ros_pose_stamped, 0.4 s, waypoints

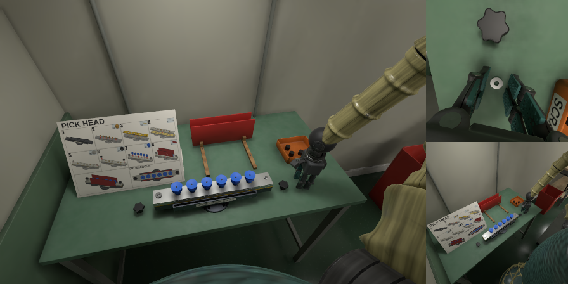R 455 -560 870, 0 0 -100, 90 -44 0, 36. Base. Head -22 44. Camera 126 -33 1577, 67 -27 -70, -38 -93 0
pose: {position: {x: 0.4549, y: -0.5600, z: 0.8700}, orientation: {x: -0.848, y: -0.530, z: 0.000, w: 0.001}}
gripper: {position: 0.0361}
base: {forward: 0.0000, left: 0.0000, turn_left: 0.000}
head: {pan: -0.384, tilt: 0.768}

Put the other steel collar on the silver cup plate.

pose: {position: {x: 0.4545, y: -0.5593, z: 0.8704}, orientation: {x: -0.848, y: -0.530, z: 0.000, w: 0.001}}
gripper: {position: 0.0001}
